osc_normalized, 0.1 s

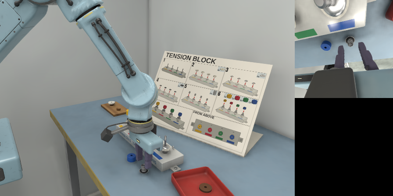R 466 -300 40, 0 0 -100, 0 -100 0, 33. Camera 161 -805 427, 51 79 -34, 84 -54 0

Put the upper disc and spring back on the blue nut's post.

[0.000, 0.000, -0.031, 0.000, 0.000, 0.000, 0.07]
